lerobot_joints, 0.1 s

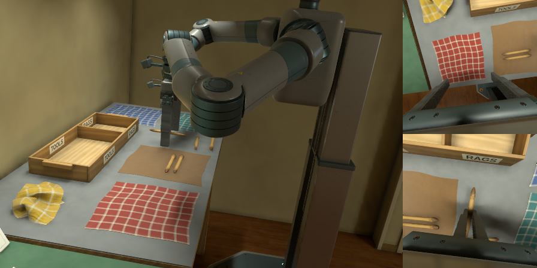R joints 85 36 -115 111 74 -66 82, 522 -173 62, 0 0 -100, -4 -100 0, 14. L joints 58 62 -56 137 83 -104 70, 420 308 228, 0 0 -100, 0 -100 0, 128. Torso joints 801. Base. Camera 233 1319 604, 9 -94 -34, -99 -13 10
{"right_j1.pos": 84.6, "right_j2.pos": 35.8, "right_j3.pos": -115.1, "right_j4.pos": 111.1, "right_j5.pos": 74.4, "right_j6.pos": -65.7, "right_j7.pos": 81.8, "right_grip.pos": 11, "left_j1.pos": 57.7, "left_j2.pos": 61.6, "left_j3.pos": -55.9, "left_j4.pos": 136.8, "left_j5.pos": 83.3, "left_j6.pos": -104.0, "left_j7.pos": 69.9, "left_grip.pos": 100, "t1.pos": 801.5, "forward.pos": 0.0, "left.pos": 0.0, "turn_left.pos": 0.0}

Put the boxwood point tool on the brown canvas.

{"right_j1.pos": 84.8, "right_j2.pos": 32.4, "right_j3.pos": -115.7, "right_j4.pos": 112.2, "right_j5.pos": 73.8, "right_j6.pos": -65.8, "right_j7.pos": 73.0, "right_grip.pos": 0, "left_j1.pos": 57.7, "left_j2.pos": 61.6, "left_j3.pos": -55.9, "left_j4.pos": 136.8, "left_j5.pos": 83.3, "left_j6.pos": -104.0, "left_j7.pos": 69.9, "left_grip.pos": 100, "t1.pos": 801.5, "forward.pos": 0.0, "left.pos": 0.1, "turn_left.pos": 0.0}
